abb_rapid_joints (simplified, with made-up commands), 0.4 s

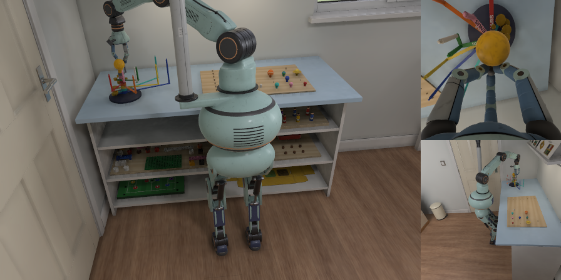R joints -47 54 52 -4 70 13, 441 492 968, -1 1 -100, 82 58 -1, 9, tips 0 -12 147, 11 6 147, -11 6 146. Torso joints 291. Base. Camera -1275 254 1536, 84 -9 -54, -14 -99 -5
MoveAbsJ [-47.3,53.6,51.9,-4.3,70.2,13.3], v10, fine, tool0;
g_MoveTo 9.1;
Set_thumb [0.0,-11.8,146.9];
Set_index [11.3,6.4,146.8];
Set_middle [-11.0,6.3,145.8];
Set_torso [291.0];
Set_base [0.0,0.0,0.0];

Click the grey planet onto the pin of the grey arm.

MoveAbsJ [-46.0,55.4,50.1,-1.3,70.8,11.0], v30, fine, tool0;
g_MoveTo 0.0;
Set_thumb [0.0,6.1,136.9];
Set_index [-9.7,-8.1,131.8];
Set_middle [8.5,-5.2,132.8];
Set_base [0.1,0.0,0.0];
